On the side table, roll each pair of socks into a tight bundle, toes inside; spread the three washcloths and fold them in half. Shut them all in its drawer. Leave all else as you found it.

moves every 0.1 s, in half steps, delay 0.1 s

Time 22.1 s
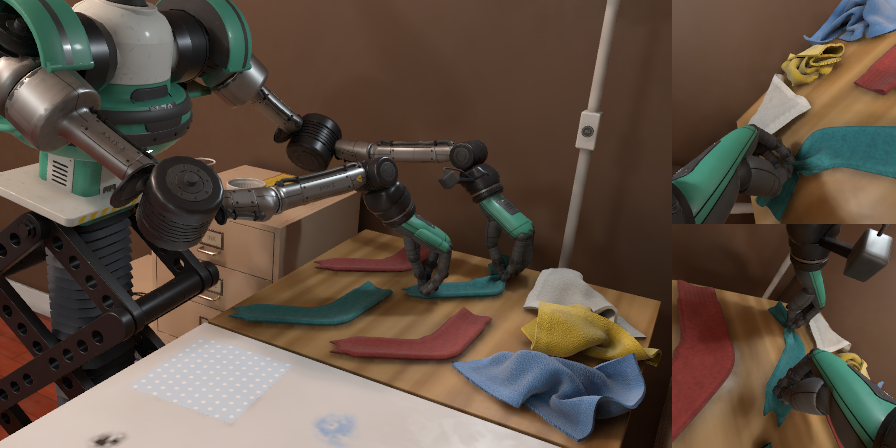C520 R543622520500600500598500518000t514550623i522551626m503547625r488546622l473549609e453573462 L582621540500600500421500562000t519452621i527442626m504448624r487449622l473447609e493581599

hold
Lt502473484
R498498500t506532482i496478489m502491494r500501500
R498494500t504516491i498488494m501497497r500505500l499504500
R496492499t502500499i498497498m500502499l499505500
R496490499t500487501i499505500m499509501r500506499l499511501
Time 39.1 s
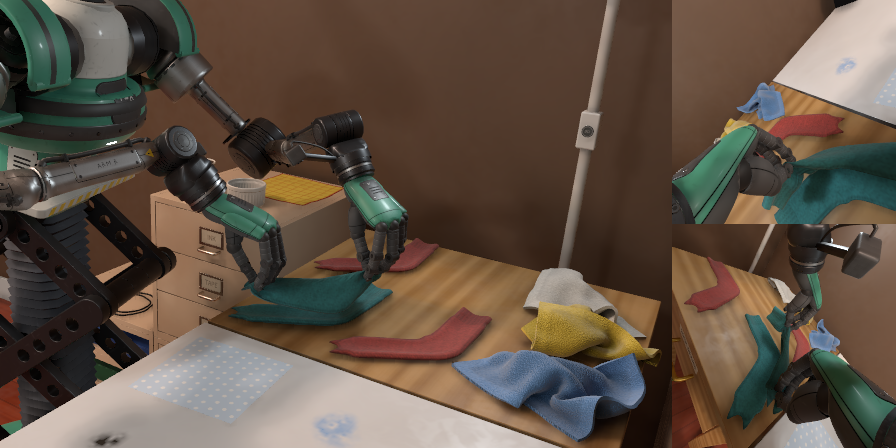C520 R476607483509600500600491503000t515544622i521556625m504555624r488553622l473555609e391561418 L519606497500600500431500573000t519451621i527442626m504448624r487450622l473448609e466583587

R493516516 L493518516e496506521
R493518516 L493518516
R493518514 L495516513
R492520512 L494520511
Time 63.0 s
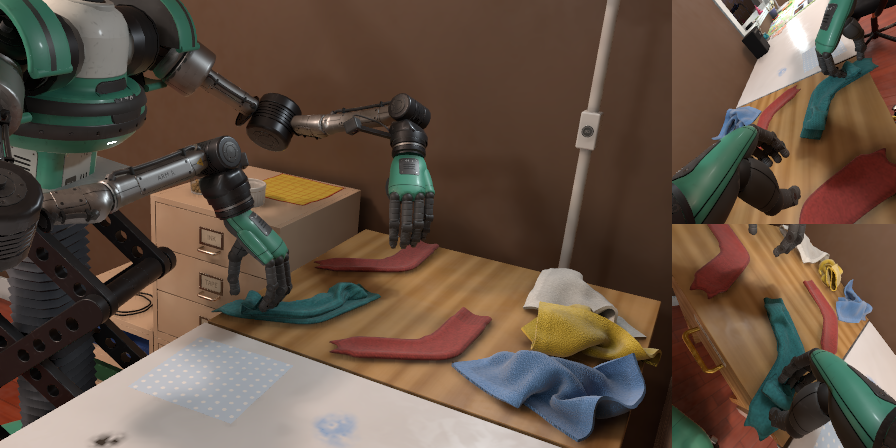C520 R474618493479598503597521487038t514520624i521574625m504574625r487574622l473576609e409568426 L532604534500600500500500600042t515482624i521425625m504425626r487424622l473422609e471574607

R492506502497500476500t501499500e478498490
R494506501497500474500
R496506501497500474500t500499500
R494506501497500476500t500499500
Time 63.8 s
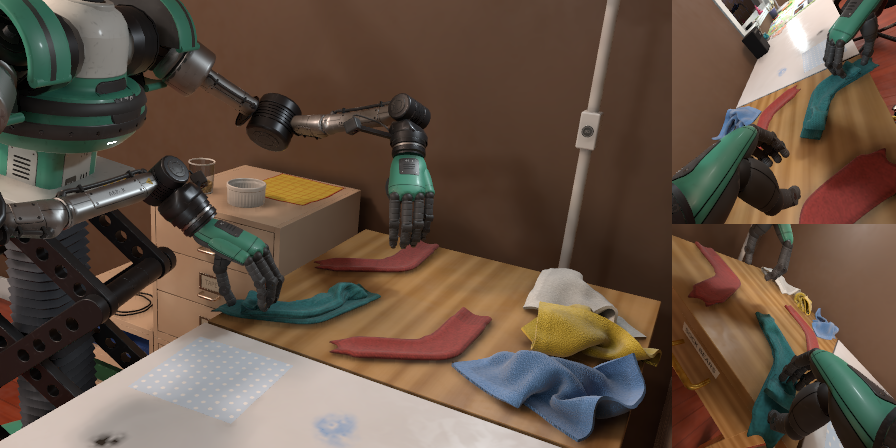C520 R473620493518598497597482487042t515518624i521576625m504576625r487576622l473578610e398570423 L532604534500600500500500600042t515482624i521425625m504425626r487424622l473422609e471574607

R500502500500500498500
hold
hold
hold
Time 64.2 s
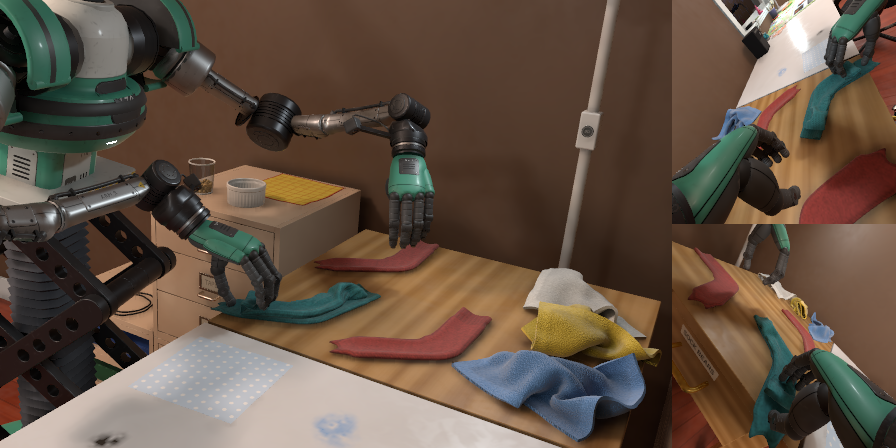C520 R473620493520598497597480487042t515518624i521576625m504576625r487576622l473578610e398570423 L532604534500600500500500600042t515482624i521425625m504425626r487424622l473422609e471574607

R502500500502500512500t501498501i500501500m500501500r500501500l500502500
R502496500503500526500t501496501i500502500m500502500r500502500l500503500
R504492501504500530500m500502500
R503490504504500528500t500498500i500502500m500502500r500502500
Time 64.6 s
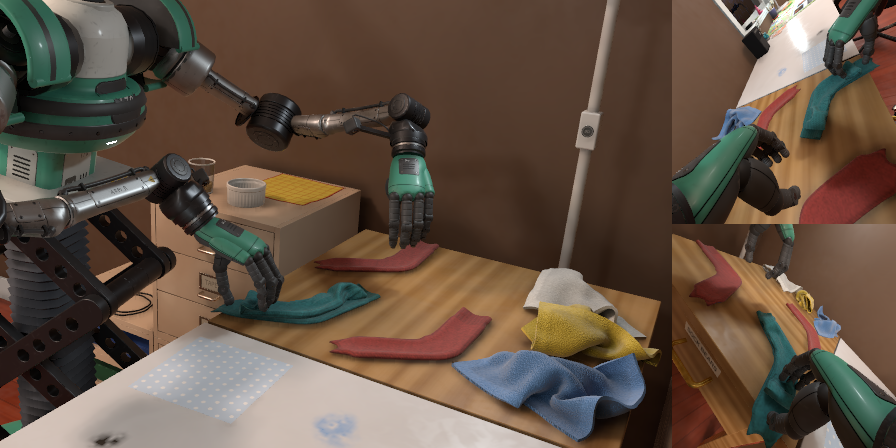C520 R473620494508600499599492486046t515516625i521577625m504577625r487577622l473580610e400570423 L532604534500600500500500600042t515482624i521425625m504425626r487424622l473422609e471574607

R498492502501500516500t500498500i500503500m500503500r500503500l500503500
R494496501l500502500
R490500500500500498500t500496500i500505500m500505500r500505500l500505500
R492500500t500498500i500502500m500502500r500502500l500501500
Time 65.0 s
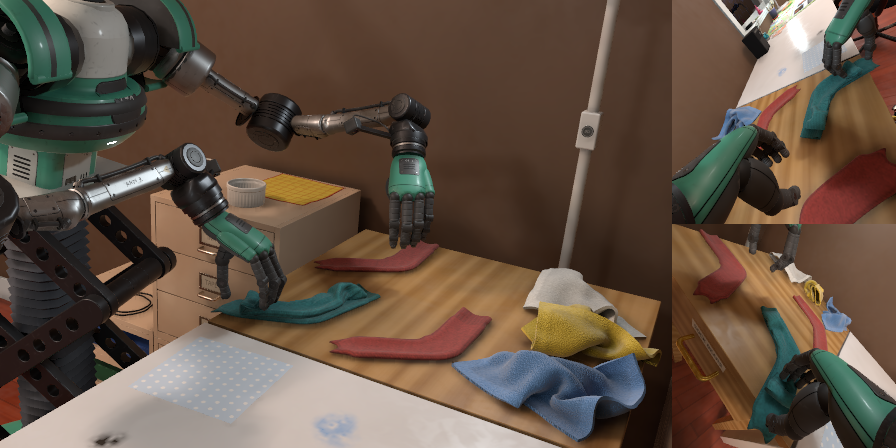C520 R472619494499600500599501486051t515514625i521580625m504580625r487580622l473583610e403569424 L532604534500600500500500600042t515482624i521425625m504425626r487424622l473422609e471574607

R494500501499500496500t500495500i500505500m500505500r500505500l500504500
R494500501t500498500i500502500m500502500r500502500l500502500
R492500502500500498500t500494500i500506500m500506500r500506500l501503500
R492500502500500498500t500497500i500503500m500503500r500503500l500503499
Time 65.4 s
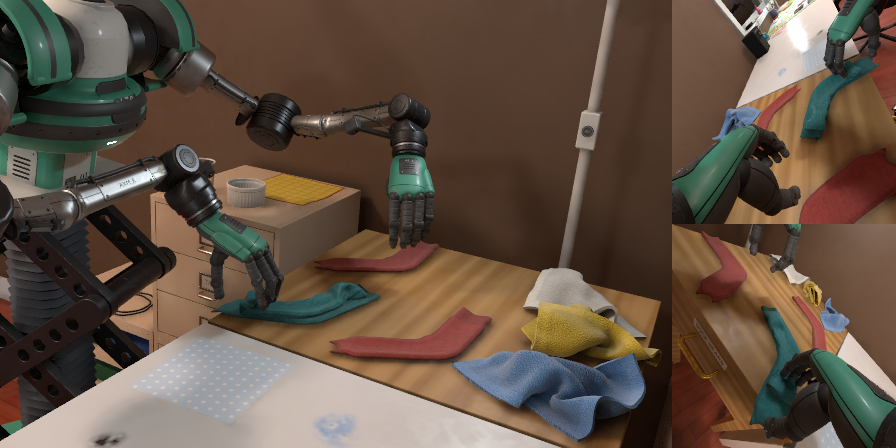C520 R470619494501600500599499486061t515509625i521585626m504585625r487586622l473588610e402569424 L532604534500600500500500600042t515482624i521425625m504425626r487424622l473422609e471574607

R492500502499500496500t500493500i500506500m500506500r500506500l500506498
R494502501499500496500t500496499l500504499
R494506501500500488500t500495499i500504500m500504500r500504500l499506498e491498496
R494510501498500480500t500497500i500503500m500503500r500503500
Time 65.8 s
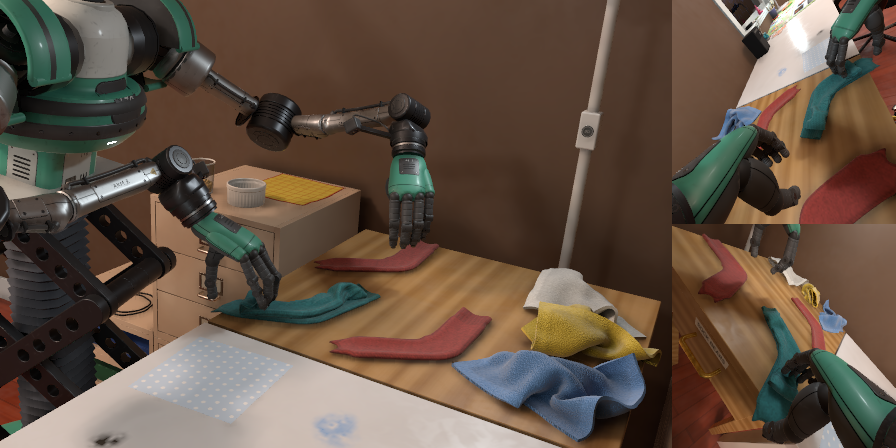C520 R469620494506600499599494486073t515503624i521591626m504591626r487591622l472593608e400569423 L532604534500600500500500600042t515482624i521425625m504425626r487424622l473422609e471574607

R494510501497500476500t500497500
R494508501497500476500t500498500i500502500m500502500r500502500l500502499
R494510501497500476500i500502500m500502500
R494510501497500476500t500501500i500501500m500500499r500499499l500499500
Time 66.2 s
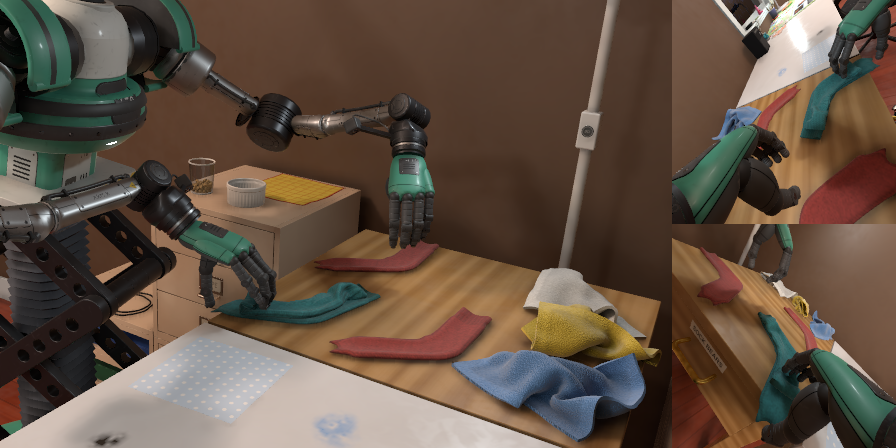C520 R469621495521598497597479487078t515500624i521593626m504593626r487594622l472594607e397570423 L532604534500600500500500600042t515482624i521425625m504425626r487424622l473422609e471574607

R498508500498500482500t500505501i500498500m500498500r500494499l500496502
R500504500500500488500t500502500i500499500r500499500l500499500
R502502500498500490500t500501500m500499500r500497500l500499500
R504502499498500492500t500506500i500498500m500498500r500498500
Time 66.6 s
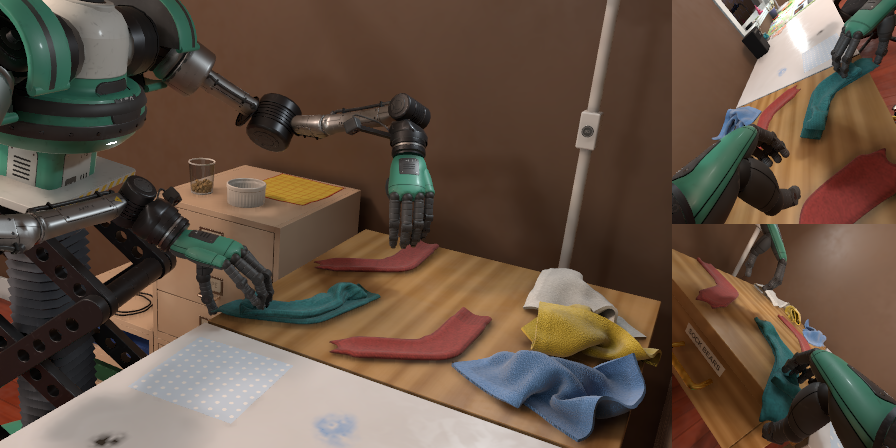C520 R469623494533594495593467487075t515503625i521593626m504592625r487591622l473591609e393572423 L532604534500600500500500600042t515482624i521425625m504425626r487424622l473422609e471574607

R504502501498500492500t500502500i500496500m500497500r500498500l500500501
R504502499498500492500t500503500i500496500m500495500r500497500l500498501
R504500499t500502500i500496500
R506496499500500502500t500503500i500496500m500495500r500495500l500496500
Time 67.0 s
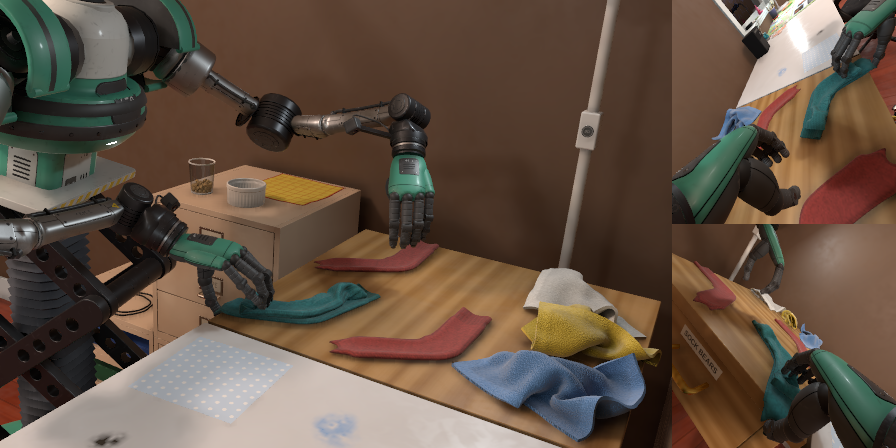C520 R470623494538592494591461488068t515506625i521589626m504588625r487588621l473589609e392573424 L532604534500600500500500600042t515482624i521425625m504425626r487424622l473422609e471574607

R506494499501500504500i500496500m500496500l500498500
R506494499501500506500t500503500i500496500m500496500r500496500l500499499
R506494499503500514500t500503500i500496500m500497500l499502499
R506490499503500522500i500496500m500497500r500497500l499503498
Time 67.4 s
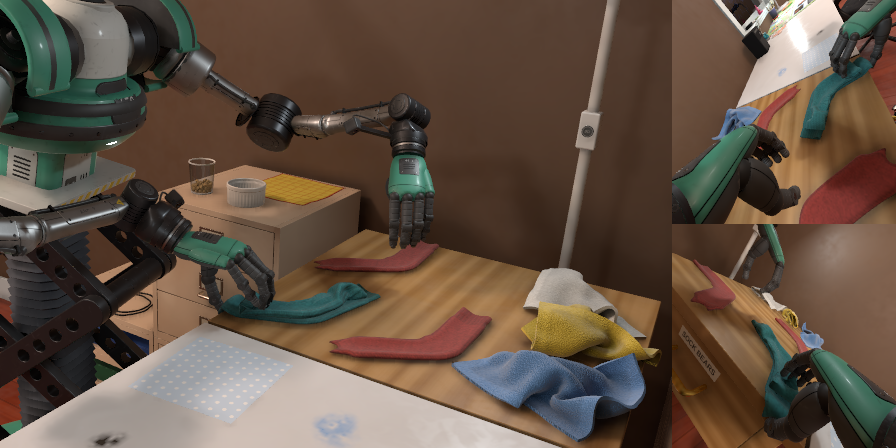C520 R471622494535594495593465487059t515509625i521584626m504583625r487583621l474582611e393573424 L532604534500600500500500600042t515482624i521425625m504425626r487424622l473422609e471574607

R506488499503500526500t500503500i500497500l499504498
R506490499503500524500i500499500r500495500l499500498
R504494501501500514500t500508499i500496499m500497499r500495500l499495498
R504496501t500503500i500495500m500495500l499503498
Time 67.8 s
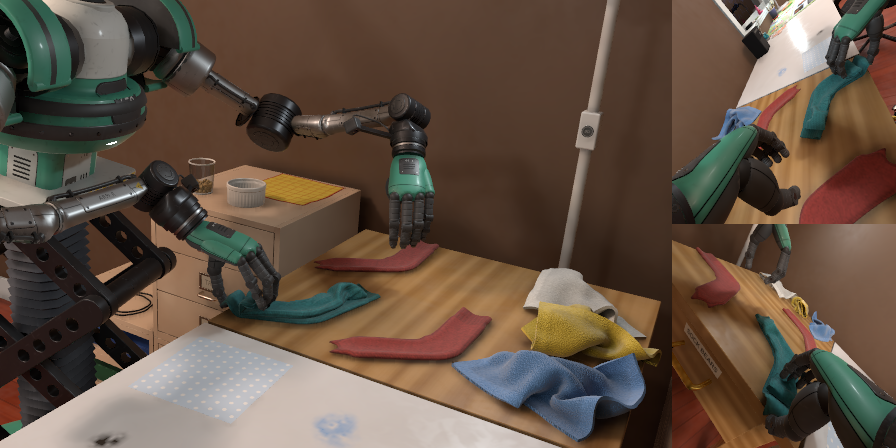C520 R472620494518598497597482487051t515514625i521580625m504580625r487578621l473580610e398571423 L532604534500600500500500600042t515482624i521425625m504425626r487424622l473422609e471574607

R506498499500500498500t500504500i500495500l500500499e506494499
R506498499t500503500i500498500m500499500r500497500l500495500
R506500499499500496500t500510499i500496500m500498500r500496500l500491500
R504500499t500504500i500497500m500496500r500498500l500497500
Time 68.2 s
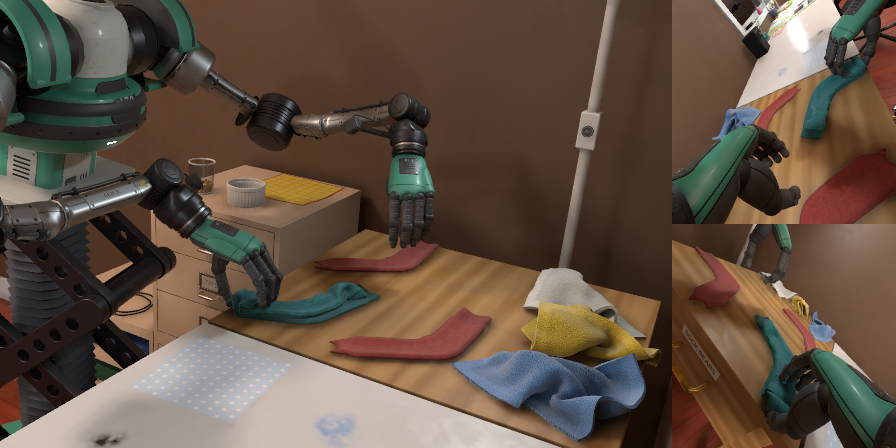C520 R473620494519598497597481487041t515520624i521575625m504576625r487574622l472576609e399570423 L532604534500600500500500600042t515482624i521425625m504425626r487424622l473422609e471574607

Rt500504499i500497500m500498500r500496500l500496500
Rt500498500i500499500m500499500r501500500l500501500
Rm500499500r500501500l500501500
Rl500501500
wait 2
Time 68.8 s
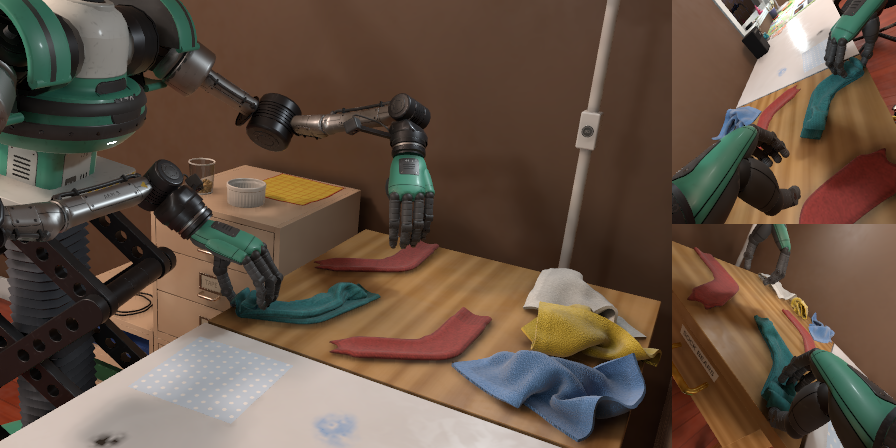C520 R473620494520598497597480487037t515521624i521572625m504573625r487574622l472576609e399570423 L532604534500600500500500600042t515482624i521425625m504425626r487424622l473422609e471574607

R502498500502500508500r500499500
R504496499503500516500r500498500l500498500
R504494501502500520500t500505500i500498500m500499500r500494500l500494500
R504492499502500520500t500501500i500499500r500499500l500499500
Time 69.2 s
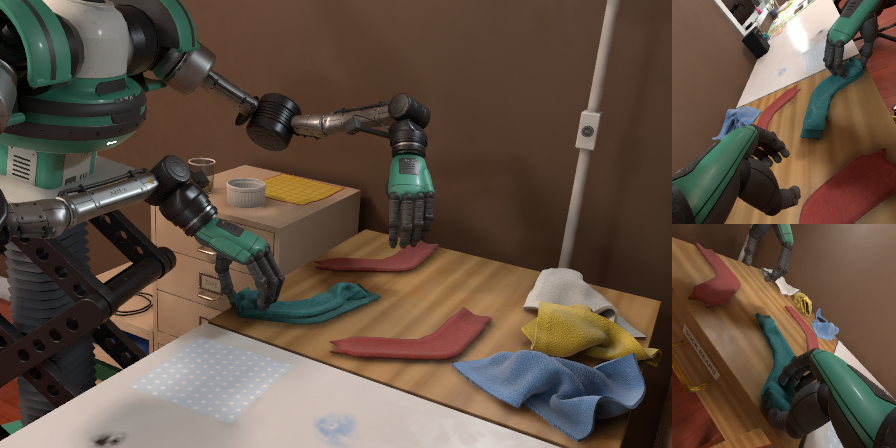C520 R474620494512599498598488487037t515521624i521572625m504573625r487572622l472574609e400570423 L532604534500600500500500600042t515482624i521425625m504425626r487424622l473422609e471574607

R504494499503500522500t500503500i500498500r500496500l500496500
R506494499503500522500t500499500i500501500r500501500l500501500
R504494499502500520500t500504500i500498500m500499500r500497500l500497500
R506494499502500520500t500501500i500499500m500498500r500501500l500502500
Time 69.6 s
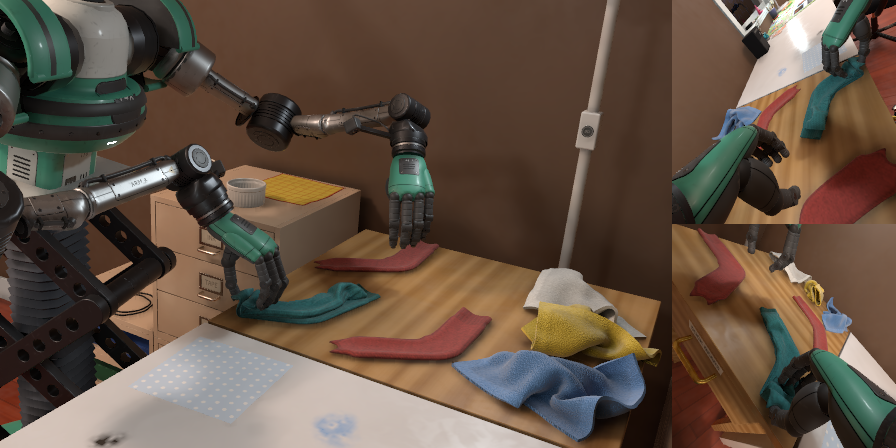C520 R474618494495600501599505486033t515524624i521571625m504572625r487569622l472571609e406568425 L532604534500600500500500600042t515482624i521425625m504425626r487424622l473422609e471574607

R506496501503500522500t500503500i500498500m500499500r500497500l500497500
R508496498502500520500t499500500m500499500r500501500l500501500
R508496498502500520500t500503500i500498500r500497500l500496500
R508496498502500520500t500507498i500496499m500498499r500497500
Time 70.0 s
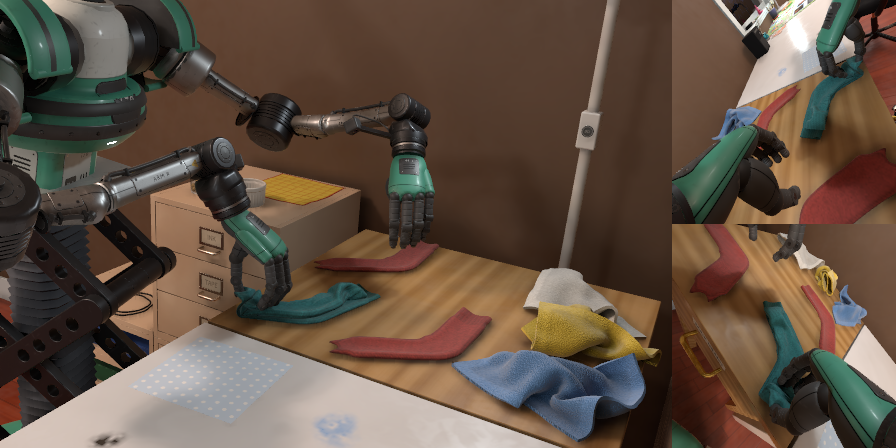C520 R475618494479598503597521487029t515526624i521569625m504570625r487568622l472570609e411568426 L532604534500600500500500600042t515482624i521425625m504425626r487424622l473422609e471574607

Rt500499500i500499500m500499500r500501500l500501500
R500498500501500504500i500501500
hold
hold
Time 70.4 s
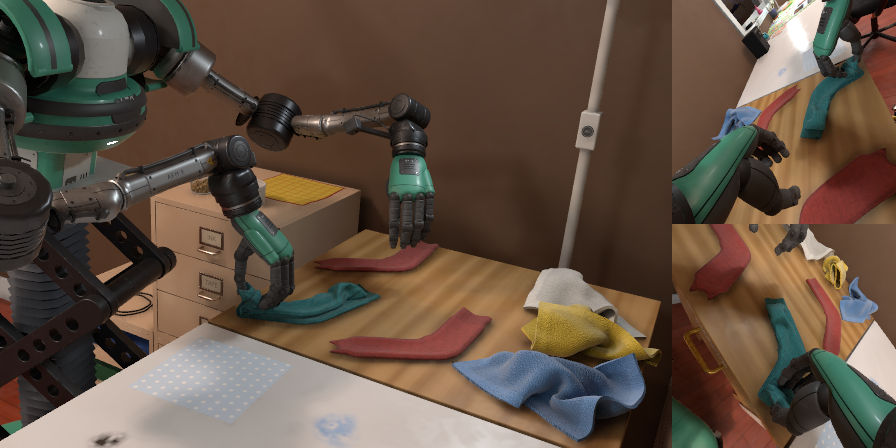C520 R475617494474596504596526487028t515526624i521568625m504569625r487569622l472570609e412568427 L532604534500600500500500600042t515482624i521425625m504425626r487424622l473422609e471574607

hold
R496500501499500496500t500497500i500503500m500502500r500503500l501504500
R492500502499500494500t500496500m500503500r500504500
R490500500499500494500t500494500i500506500m500506500r500506500l500506500
R490500500501500494500t500497500i500503500m500503500r500503500l500502500
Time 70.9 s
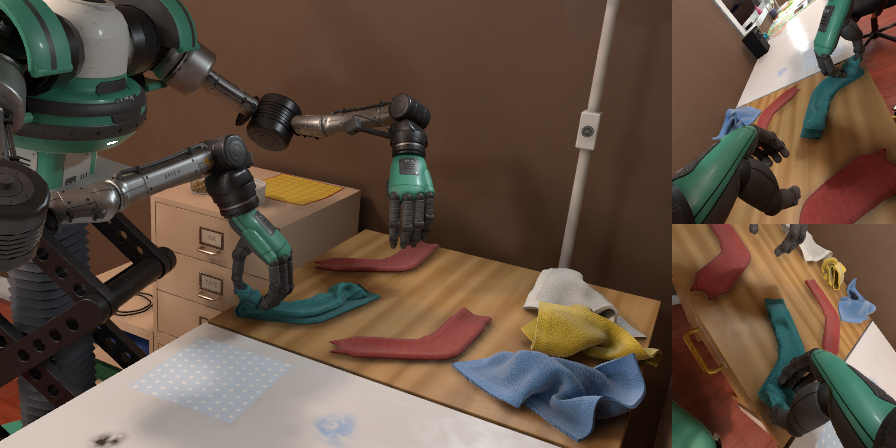C520 R475617494476597503596524487033t515523624i521571625m504571625r487571622l473574609e411568427 L532604534500600500500500600042t515482624i521425625m504425626r487424622l473422609e471574607

R490500502501500494500t500493500i500506500m500506500r500506500l500506500
R490500502499500494500t500497500i500502500m500502500r500502500l500503500
R492500502499500494500t500493500i500507500m500507500r500507500l500507500
R490500502499500494500t500498500i500502500m500502500r500502500l500502500e492494493
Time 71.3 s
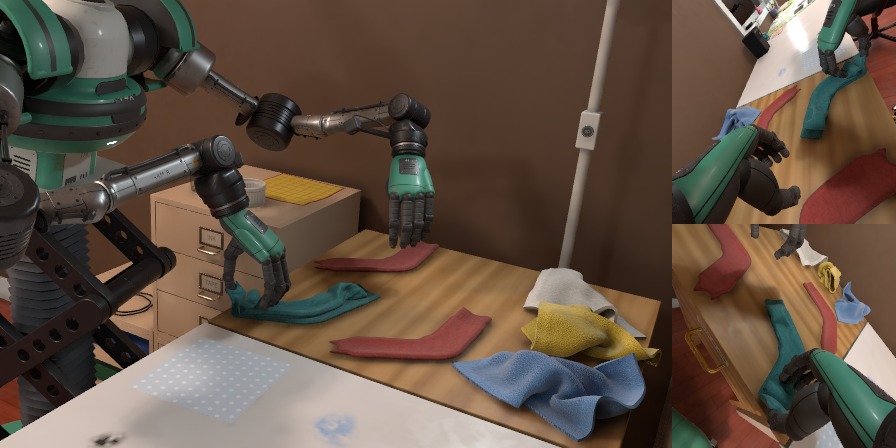C520 R473617494480598503597520487045t515517624i521576625m504577625r487577622l473579610e409568426 L532604534500600500500500600042t515482624i521425625m504425626r487424622l473422609e471574607

R488500502498500492500t500494500i500506500m500506500r500506500l500505500
R486500501498500492500t500498500i500502500m500502500r500502500l500502500
R486502501500500492500t500495500i500505500m500505500r500505500l501503500
R486502503500500492500t500498500i500502500m500502500r500502500l500502500
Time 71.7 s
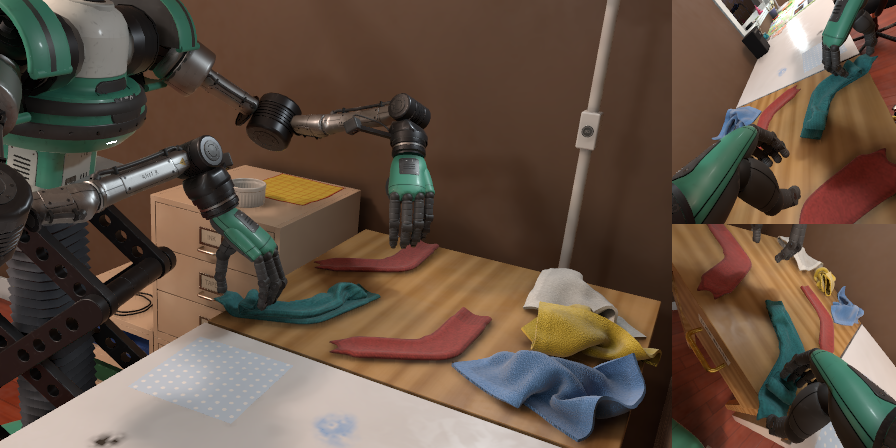C520 R471618494486599502598514487055t515512624i521582625m504582625r487582622l472585610e407567424 L532604534500600500500500600042t515482624i521425625m504425626r487424622l473422609e471573607

R486502503498500492500t500495500i500504500m500504500r500504500l500505499
R486502501498500492500t500498500i500502500m500501500r500502500l500502500
R486502501498500492500t500496500i500504500m500504500r500504500l501502500
R486502503498500490500t501498500i500502500m500502500r500502500l500501500
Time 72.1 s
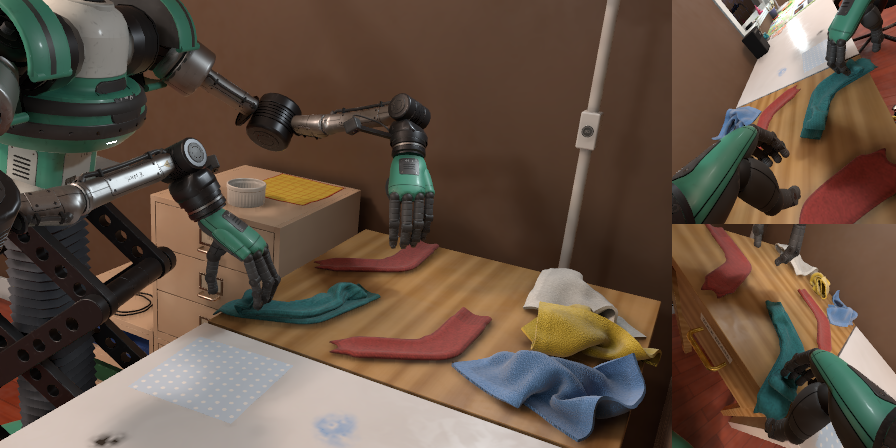C520 R468618494492600501599508486062t514508624i521585625m504586625r487586622l472589609e404568423 L532604534500600500500500600042t515482624i521425625m504425626r487424622l473422609e471574607

R486502503500500490500t501496500i500504500m500504500r500504500l500503499
R484504503500500492500t500498500i500502500m500502500r500502500l500502499
R484502501498500492500t500496500i500504500m500504500r500504500l500504499
R488502500498500490500t500498500i500501500m500502500r500501500l500503499
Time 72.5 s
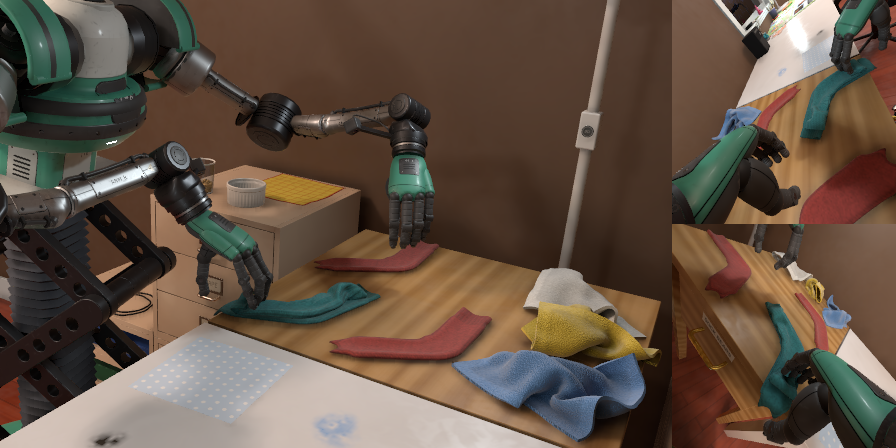C520 R465619495499600500599501486070t515505624i521589625m504589625r487590622l473590609e400568423 L532604534500600500500500600042t515482624i521425625m504425626r487424622l473422609e471574607

R490508502498500482500t500496500i500503500m500503500r500503500l499505498
R492512502497500474500t500498500
R492512502496500470500t500497500i500503500m500503500r500503500l499503499
R492512502497500468500
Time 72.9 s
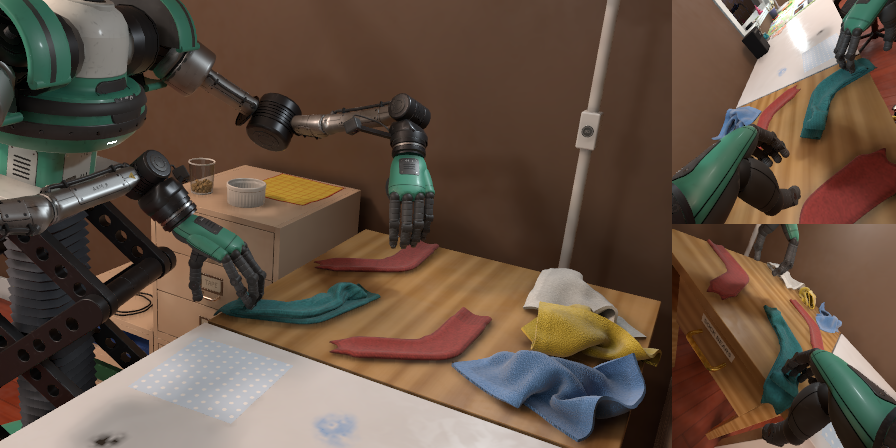C520 R464620495512599498598488486076t515501624i521592625m504592625r487593622l473592608e396569422 L532604534500600500500500600042t515482624i521425625m504425626r487424622l473422609e471574607

R494514501497500468500t500497500i500502500m500502500r500502500l499504498
R494514501495500468500t500501500i500499500m500499500r501499500l500501500e482512504
R498510500497500474500
R504506501498500480500t500504500i500497500m500497500r500498500l500499501
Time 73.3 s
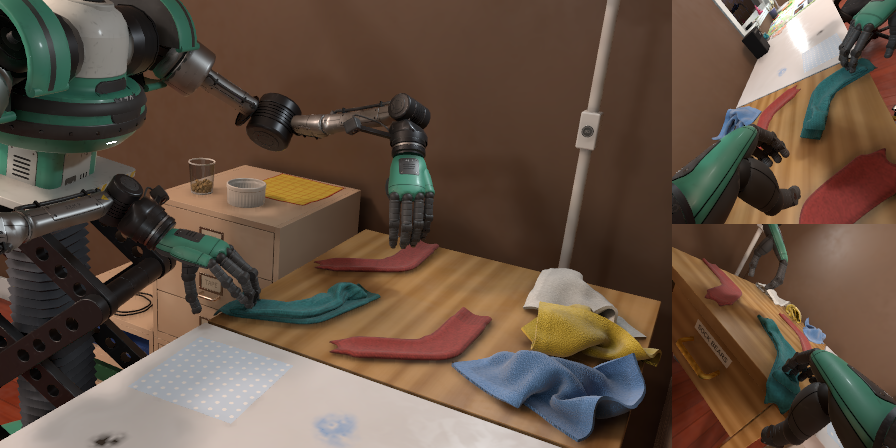C520 R463623495537593495592463487079t515500624i521594625m504594625r488594622l472594607e390572423 L532604534500600500500500600042t515482624i521425625m504425626r487424622l473422609e471574607

R506504499497500484500t500504500m500499500r500494500l500495502
R504504499497500484500t500509500i500495500m500497500r500493500l500494502
R504504499499500484500t500503500m500496500r500497500l500499501
R504504499499500484500t500506500i500496500m500497500r500496500l500497500
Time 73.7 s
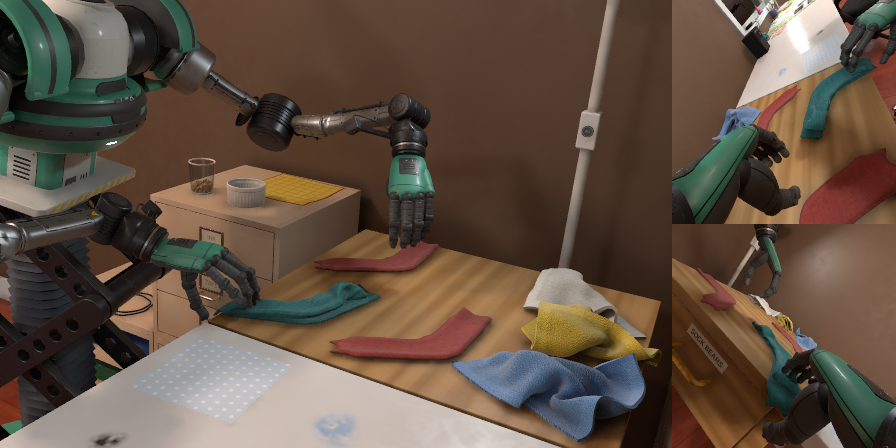C520 R465624495548587493587452488069t515507624i521589625m504591625r488588622l472589609e389574424 L532604534500600500500500600042t515482624i521425625m504425626r487424622l473422609e471574608

Rt500498500i500499500m500498500r500501500l500501500
Rt500498500
R500500502i500501500
hold
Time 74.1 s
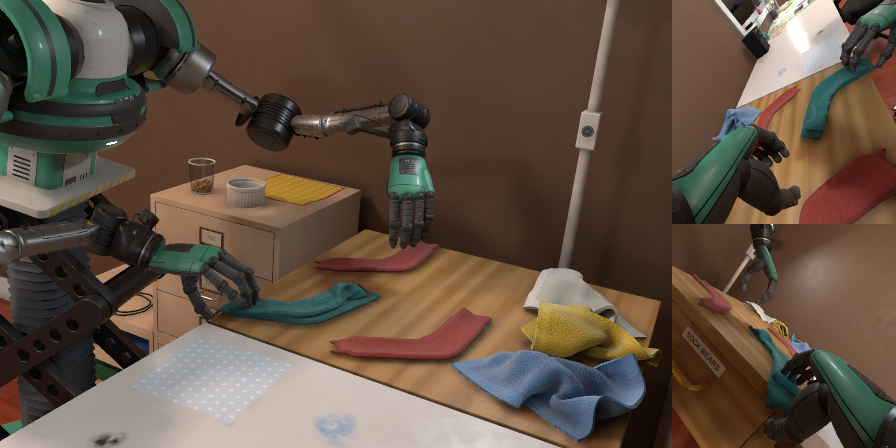C520 R465625495553585493584447489066t515507624i521587625m504589625r488588622l472588610e388575424 L532604534500600500500500600042t515482624i521425625m504425626r487424622l473422609e471574608

R500500500
hold
R500500500
R500502500500500502500t500501500i500499500m500499500
R500504500
R500504500501500504500
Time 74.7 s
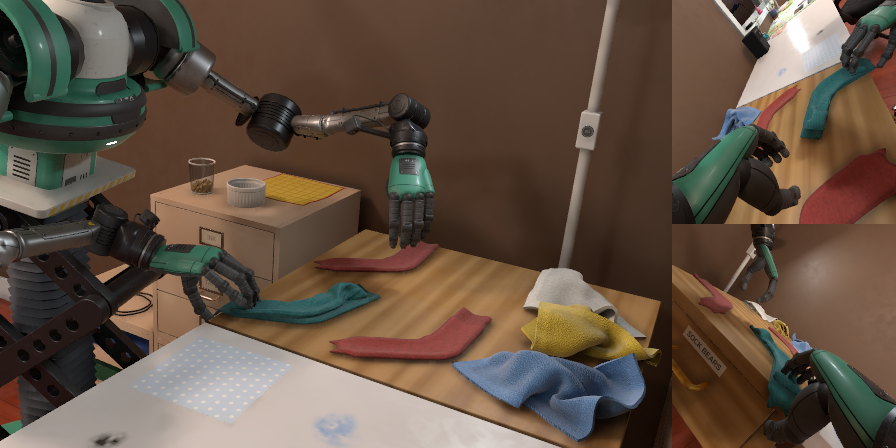C520 R465625495552585493584447488067t515506624i521588625m504588625r488588622l472589609e388575425 L532604534500600500500500600042t515482624i521425625m504425626r487424622l473422609e471574608

hold
R500500500
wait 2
R496500501
R490500502
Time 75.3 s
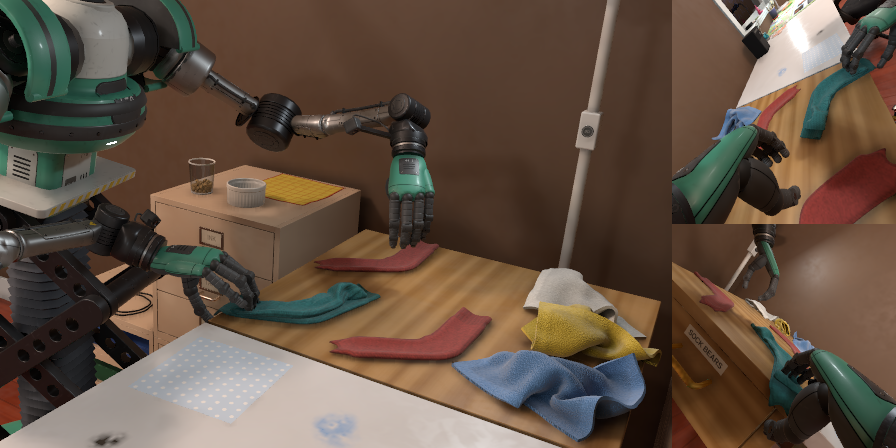C520 R465626495551586493585449488066t515506624i521587625m504588625r488588622l472589609e389575424 L532604534500600500500500600042t515482624i521425625m504425626r487424622l473422609e471574608

R486500501
R486500501500500498500
R486500503
R488500502
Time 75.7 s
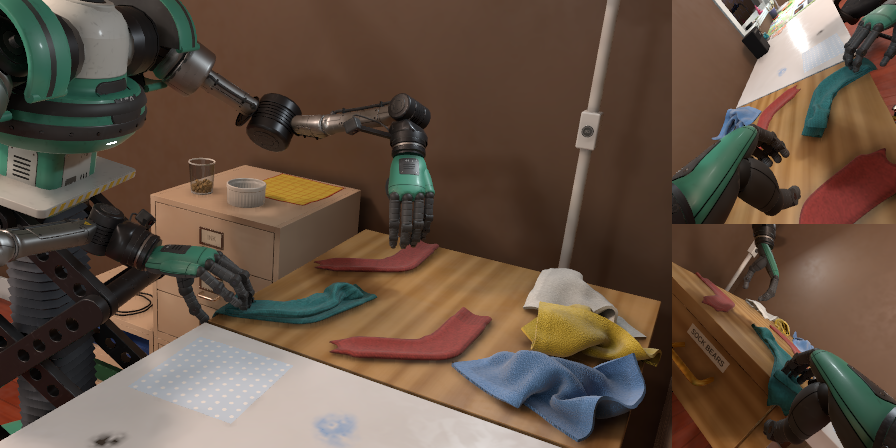C520 R463626495552585493585448488066t515506624i521587625m504588625r488588622l472589609e387575424 L532604534500600500500500600042t515482624i521425625m504425626r487424622l473422609e471574608

R488500500
R488500500
R488500502
R488500502500500498500
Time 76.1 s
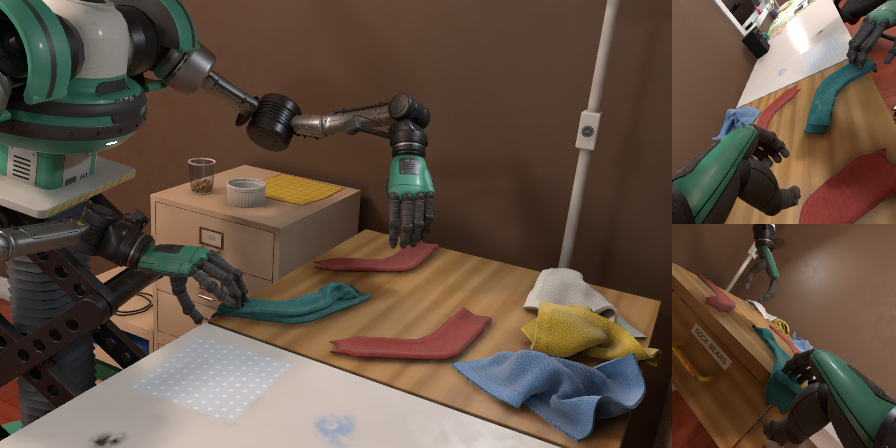C520 R460626496552585493585448488066t515506624i521587625m504588625r488588622l472589609e386575424 L532604534500600500500500600042t515482624i521425625m504425626r487424622l473422609e471574608

R492500502
hold
hold
R502500500500500498500
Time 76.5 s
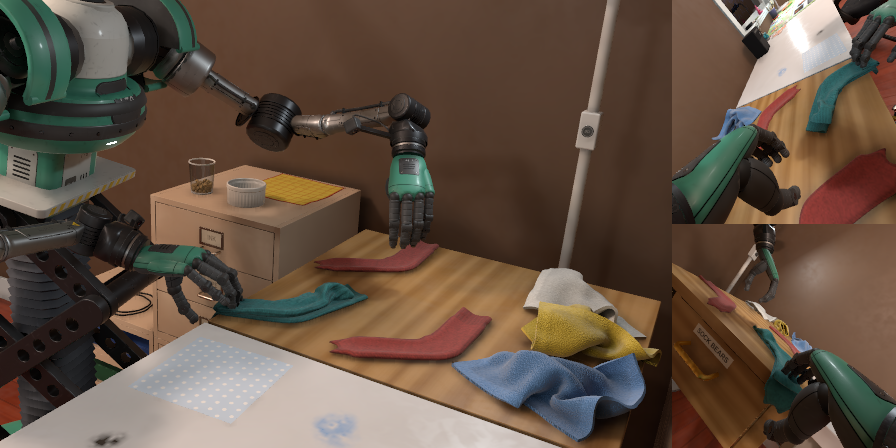C520 R459626496552585493584447489066t515506624i521587625m504588625r488588622l472589609e385575424 L532604534500600500500500600042t515482624i521425625m504425626r487424622l473422609e471574608

R504502497499500494500t500499500i500501500m500501500
R504504497498500492500
R504504499500500492500r500501500l500502499
R504502499500500492500
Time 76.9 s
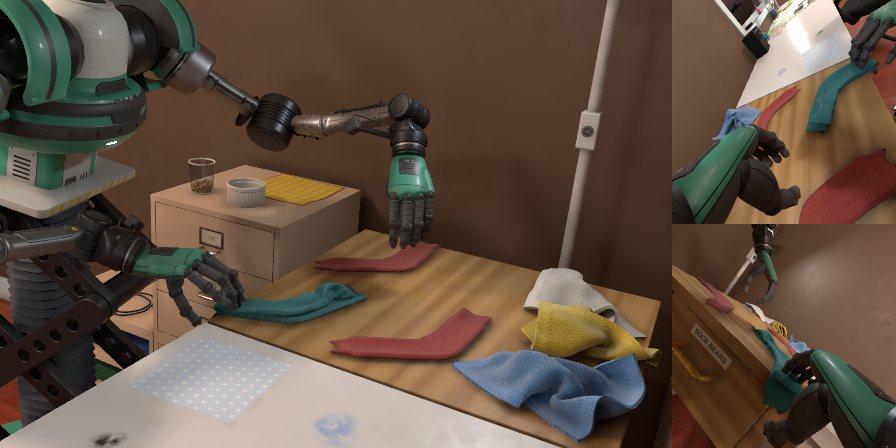C520 R460626495556583492582443489068t515506624i521588625m504588625r488588622l472589609e385575425 L532604534500600500500500600042t515482624i521425625m504425626r487424622l473422609e471574608

R504504499498500492500t500499500i500501500
R504504499498500490500
R504502499498500490500t500501500i500499500r500498500l500501500
R504502497500500490500t500506500i500497500m500499500r500494500l500497500e505502503
